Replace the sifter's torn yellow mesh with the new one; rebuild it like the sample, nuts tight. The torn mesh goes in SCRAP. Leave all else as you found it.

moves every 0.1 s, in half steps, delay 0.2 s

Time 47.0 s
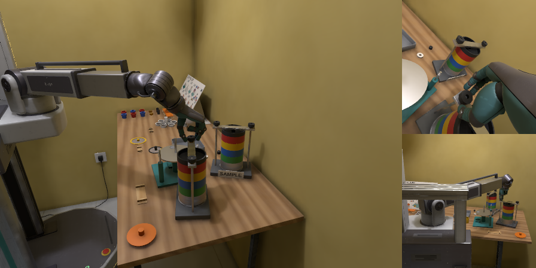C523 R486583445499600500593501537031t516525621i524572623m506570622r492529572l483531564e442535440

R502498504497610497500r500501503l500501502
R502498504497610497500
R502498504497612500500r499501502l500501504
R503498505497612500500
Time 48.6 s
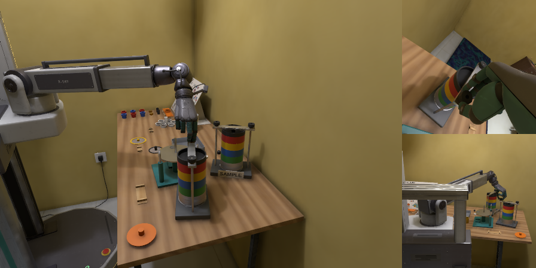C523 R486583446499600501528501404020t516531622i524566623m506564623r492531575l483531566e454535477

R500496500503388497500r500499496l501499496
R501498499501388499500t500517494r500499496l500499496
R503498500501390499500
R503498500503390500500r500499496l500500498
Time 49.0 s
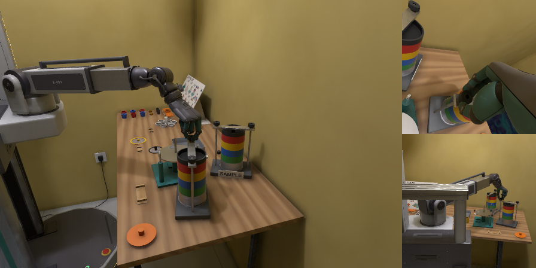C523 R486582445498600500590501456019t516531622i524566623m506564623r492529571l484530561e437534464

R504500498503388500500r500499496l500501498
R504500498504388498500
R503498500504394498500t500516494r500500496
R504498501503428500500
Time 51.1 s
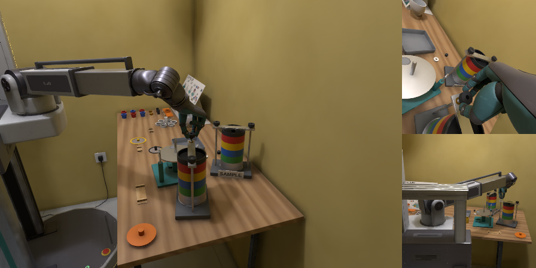C523 R486579445500600500571500571020t514530622i524566623m506564623r493529564l483531557e447532434

hold
R497492500
R490484499
R467488495500506500500
R446500489500512500500
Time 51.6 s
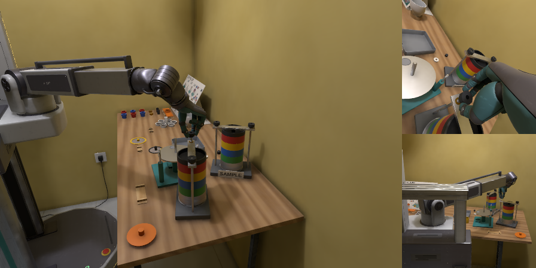C523 R486578445500600500571500571020t514530622i524566623m506564623r493529564l483531557e447531434

R429514480500516500500
R422528476500518500500t501514495i498493498m500492496
R426546475500520500500t501516495i498492498m500491496
R435562471499520501500t502517494i498491498m500490496
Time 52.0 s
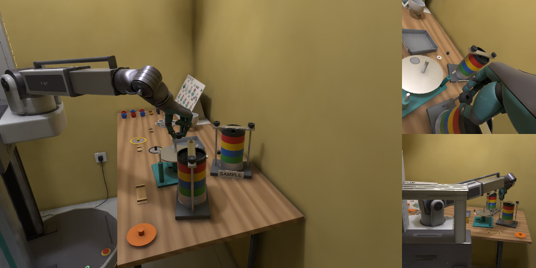C523 R473579441500600500577500564020t514530622i524566623m506564623r493529564l483531557e435531433

R446572468499520501500
R454580470499518501500t501516495i499492498m500492497
R464586471499518501500t501517494i499491498m500491497
R473590470500518500500
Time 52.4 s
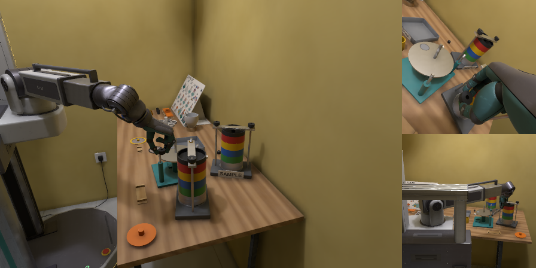C523 R459593434500600500586500551020t514530622i523566623m506564623r493529564l483531557e419542431

R481592470500518500500
R488594471499518501500t502517494m500490496
R497596470499518501500
R502594470497516500500
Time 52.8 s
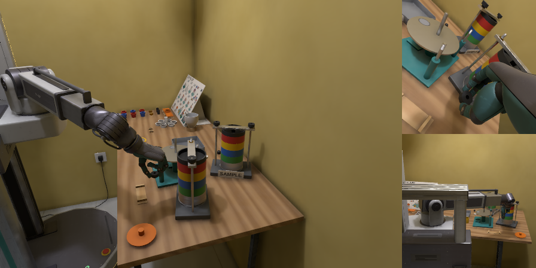C523 R454613428500600501592500539020t514530622i524566623m506564623r493529564l483531557e411558428

R506586476497514500500
R507572483499512499500
R506552490499508499500
R503532497
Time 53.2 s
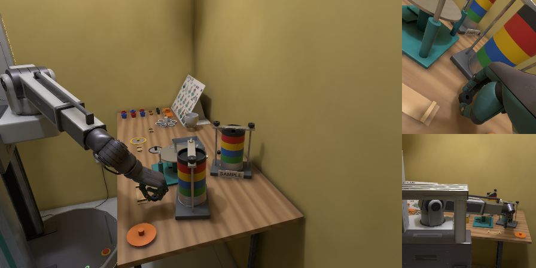C523 R454633421500600500596500528020t514530622i524566623m507564623r493529564l483531557e410575425

R501514501t501514495i498492498m499492497
Rt501512497i499494499m500493498
R500504503t501514495i499493498m500493497
Rt502516495i499492498m500492497
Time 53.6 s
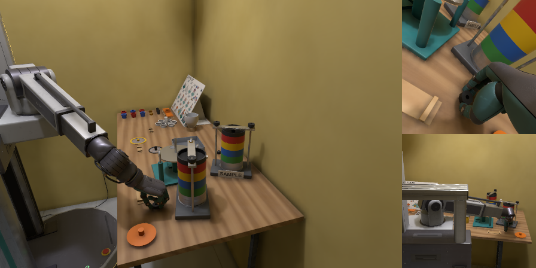C523 R455638420500600500597500526020t514530622i523565623m506564623r493529564l483531557e410582425

Rt501513496i499494499m500493498
Rt500504499i499498500m500498500r500500499
R501502501t500499500i500501500m500501500r500500499
R501500501r499500500
Rt500499500i500501500m500501500r499500500
R500498503t500499500i500501500m500501500r500500499
R500494503t500498500i500502500m500502500r500500499
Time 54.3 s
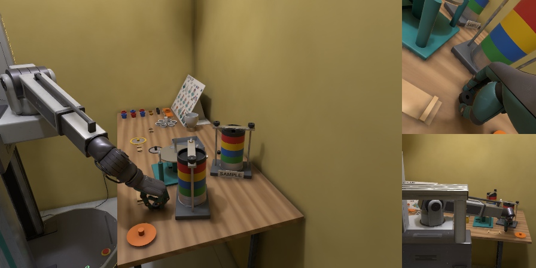C523 R455638420500600500597500526023t514528622i524567623m507565623r493529564l483531557e410582425

R501484501t500495500i500505500m500506500r500500501l500500501
R501476501t501494500i500506500m500507500r499501507l500500506
R503468503500508500500i500504500r499501506l500500505
R506460502500516500500l500501509
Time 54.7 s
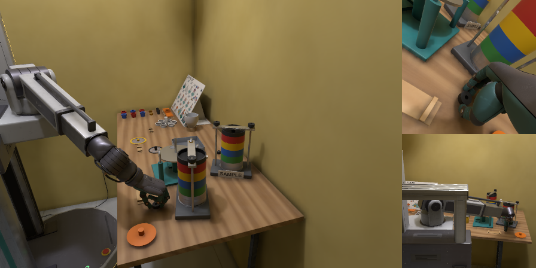C523 R455637420500600500597500526027t514526622i524569623m507568623r492529565l483531557e410580425

R509458502500526500500r500501503l500500504
R511458502500534500500r500501503l500500506
R511460502500536500500r500501503l500500505
R510462501500536500500r500501503
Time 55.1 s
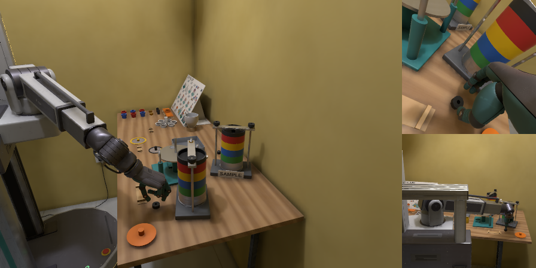C523 R456629420500600500599500515037t515522622i524573623m507573623r492530572l482531564e410574428

R510460501500536500500r500501503
R511460502499536501500l500501502
R513462501497536500500
R514462499499536499500
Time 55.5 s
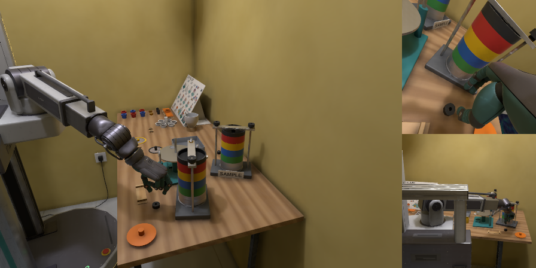C523 R458621420500600501599500487037t515521622i524573623m507573623r492531577l482531569e410566434

R513462498500536500500l500501501
R513462498500536500500
R514462499500538500500
R514462499499538501500
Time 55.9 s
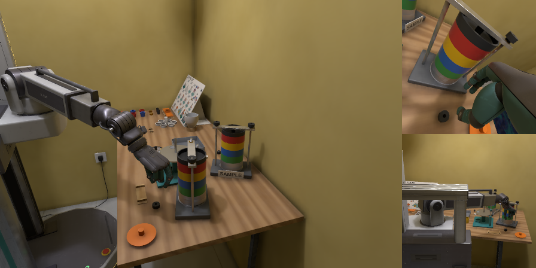C523 R460612420500600500592500461037t515521622i524573623m507573623r492532578l482532570e412559440

R514464499499536501500
R514464496499536499500
R514464496500536500500
R517464496500536500500
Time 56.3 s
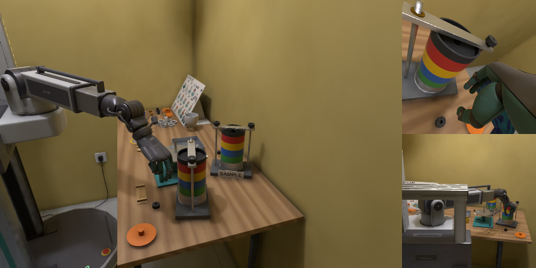C523 R463604419499600500578501437037t515521622i524573623m507573623r492532578l482532570e417552446

R517466496499536501500
R517468496499536501500
R518468495500538500500
R520470496500536500500
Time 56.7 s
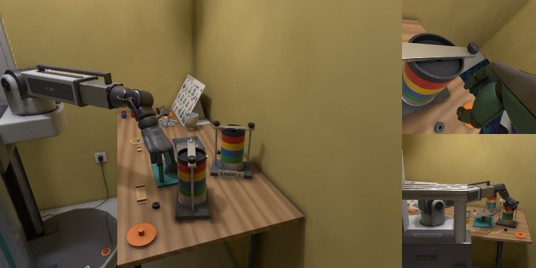C523 R466596418500600500558500419037t515521622i524573623m507573623r492532578l482532570e424546449

R518470495499536501500
R518472495499536501500
R521474495500536500500
R521474495500536500500
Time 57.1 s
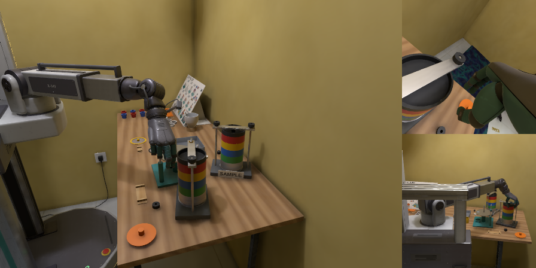C523 R469589416500600500533500406037t515521622i524573623m507573623r492532578l482532570e434540451

R521474495499536501500
R522476493499536501500
R525480493500536500500
R525482493500536500500
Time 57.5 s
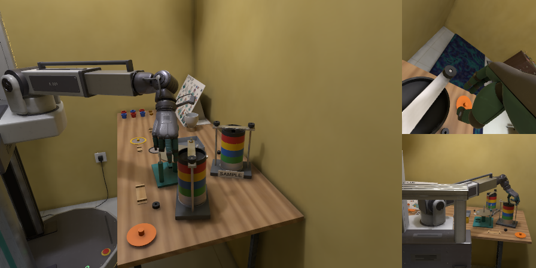C523 R473584415500600500506500400037t515521622i524573623m507573623r492532578l482532570e445536451

R525482493499536501500
R527484494499536501500
R529488494500536500500
R531492493500536500500
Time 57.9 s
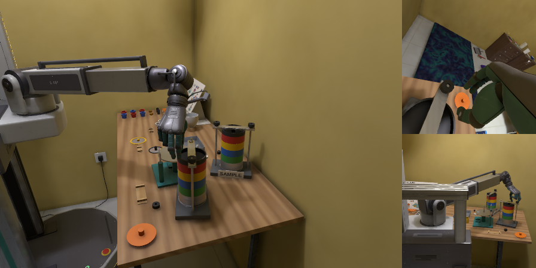C523 R478580413500600500479500402037t515521622i524573623m507573623r492532578l482532570e457532449

R532494494500536500500
R531496495500534500500
R525498496500526500500
R520500496499518501500
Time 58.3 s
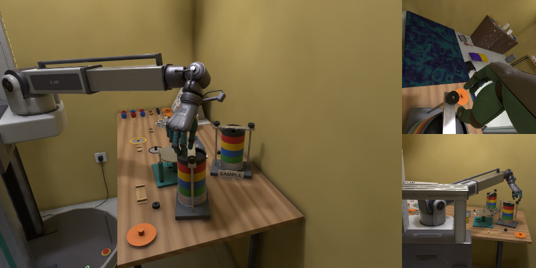C523 R485577411500600500453500412037t515521622i524573623m507573623r492532578l482532570e471530445

hold
R504500501500502500500
hold
hold
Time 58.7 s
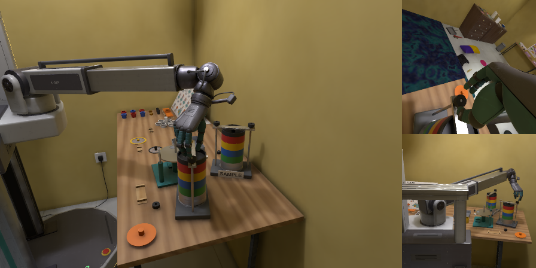C523 R489577410499600500441499419037t515521622i524573623m507573623r492532578l482532570e479530443

R500512503t500504500i500497500m500495500
R497526503t500507500i500493500m500494500
R497530503t500507500i500492500m500494500
R500528503i500495500m500494500
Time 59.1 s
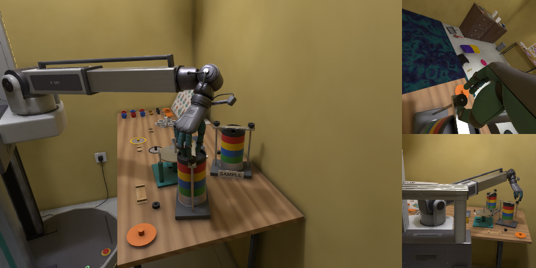C523 R489579410499600500441500420033t515523622i524572623m507571623r492532578l482532570e479531443

R500518503t500504500i500495500m500495500
Rt500502500i500499500m500498500
Rt500506498i499496499m499496498r500499499l501500500
Rt501513495i499493498m499493496r500499496l501499496
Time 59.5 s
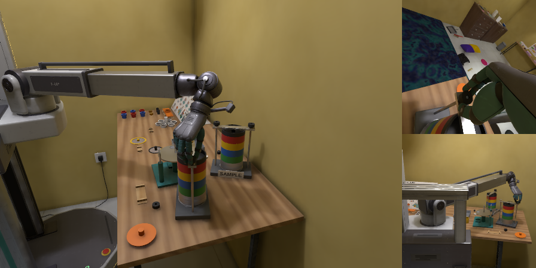C523 R488584410500600500441500420023t515528622i524566623m507566624r492532578l482532570e478536443

Rt502518493i498490497m499490495l502499496
Rt501516494m500490496r500499496
Rt501516495i498490498r500499496l502500496
Rr500499496l501499496
R500498503501476499500r500499496
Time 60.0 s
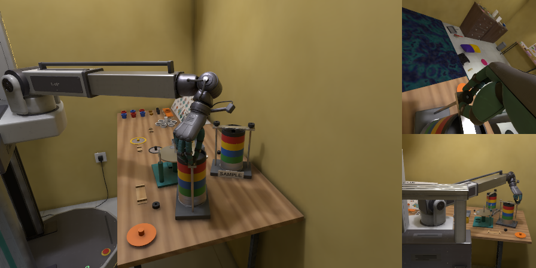C523 R488584410500600500441500419020t516530621i524565623m506566622r492531574l483531566e478536443

R500498503501434499500r500499496l501499496
R497498503499402499500
R497498503499392499500t501516494r500499496l501500497
R499498501500390500500m499491497r500499496
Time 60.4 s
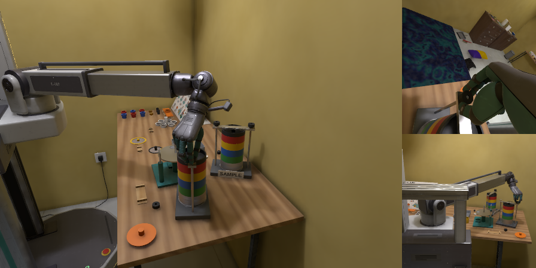C523 R488584410500600501460501408020t516530622i523566623m507566623r492530570l483530562e472536445

R499498501500390500500
R499498501500390497500t500516494r500500496l500501499
R499498499500390497500
R499498499500392497500
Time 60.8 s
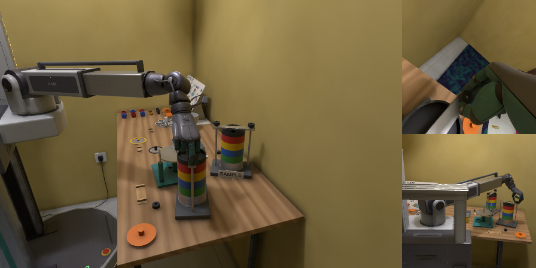C523 R488584410499600501539501408020t516530621i523566623m506565623r492528567l484530558e451536443

R501500499501392499500
R501500499501392499500
R503498500501390499500
R503500500501390499500t499508498i500494499m500496499l501500500
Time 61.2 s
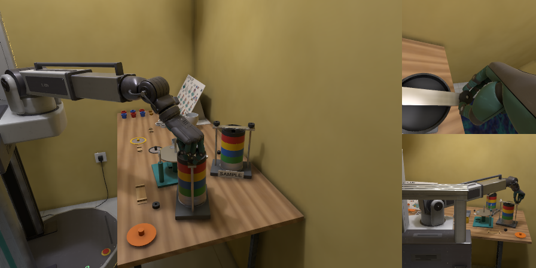C523 R488584409499600500594501465020t516530621i523566623m506565623r492529565l483531557e440536429

R504500498503390500500t500501500i500501500m500501500r500500501l500499500
R503498500503438500500t500499500r500500501l500500501
R501500501503524500500m500501500r499500500l500500501
R499500504500586500500i500501500m500502500r500500499l500501500
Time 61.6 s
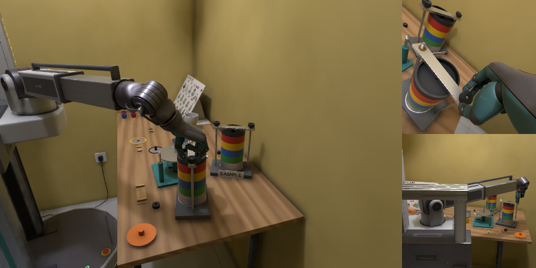C523 R488584409500600499590500544022t516529622i524566623m506565623r493529565l483531557e445535409

R499498504500608500500t500500499r500500499
R499498504500610500500t500497500i500504500m500504500
R500500503499610499500i499504500
R502500504497610500500r500500501l500500501
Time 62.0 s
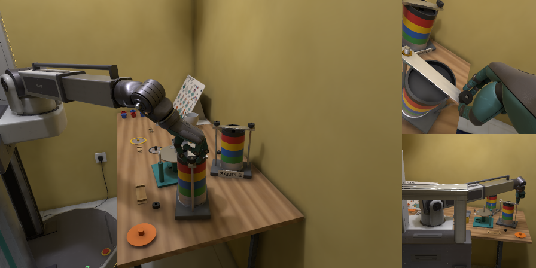C523 R488584409500600501600500502025t516528622i524568623m506567623r492529565l483531557e440536419

R502498504497610500500i500501500r500500503l500500502
R502498504497610500500t500499500m500501500r499502509l500500505
R502498504497610500500l500501510
R504498504497610500500t500503500i500494500m500497500r499502509l500501512
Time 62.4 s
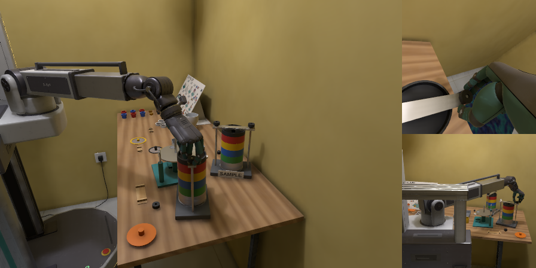C523 R487584409500600501570501428031t515525622i523572623m506570623r492529566l482531558e443536437

R504500504499610501500t500504500i500493500m500495500
R504500504499612501500i500492499r500501503
R503500503500612503500t499504500i500497499m501495500l500501502
R503498503499562504500t499503500
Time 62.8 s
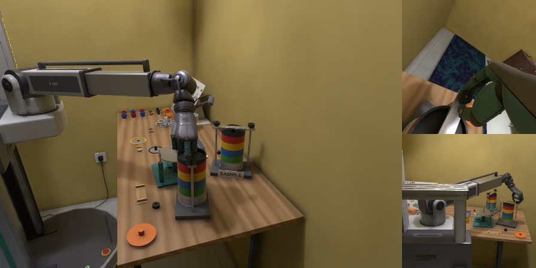C523 R487584410501600501496501400026t516527622i524568624m506568623r491531577l482532569e461535446

R500498503499474504500t500499500m500499500
R499498501499414501500t502505498i499494499m500497498r500499498l500500499
R499498501500394500500t502511496i499490498m499494497r500499496l501499497
R501498501500390500500t501518494i499488498m500492497l501499496
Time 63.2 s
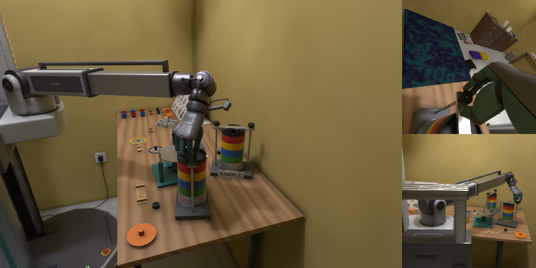C523 R488584410500600501461500408023t515529622i524568623m507566623r492532578l482532570e472535445

R501498501499390499500t500516495r500499496l502499496
R501498501500390497500r500499496l502500496
R500498500501390499500m500492497r500499496l502500496
R501500499501390499500r500499496l501499496
